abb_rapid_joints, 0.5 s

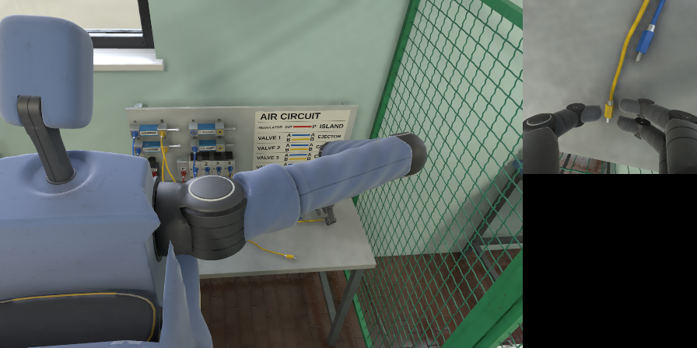R joints 78 66 -118 83 -53 -8 96, 653 -707 24, 2 -13 -99, 98 21 -1, 23, tips 0 -23 159, 15 22 160, -15 22 160. Torso joints 913. Base. Camera -428 -253 1289, 73 -11 -68, -11 -99 5
MoveAbsJ [78.5,66.1,-117.6,83.0,-52.8,-8.2,95.7], vmax, fine, tool0;
g_MoveTo 22.8;
Set_thumb [0.0,-23.3,158.8];
Set_index [15.2,22.2,159.9];
Set_middle [-15.2,21.8,159.7];
Set_torso [913.4];
Set_base [0.0,0.0,0.0];

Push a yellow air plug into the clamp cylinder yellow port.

MoveAbsJ [76.0,64.9,-117.4,81.0,-50.6,-8.1,95.2], vmax, fine, tool0;
g_MoveTo 22.9;
Set_thumb [0.0,-23.6,158.8];
Set_index [15.2,22.1,159.9];
Set_middle [-15.2,21.7,159.8];
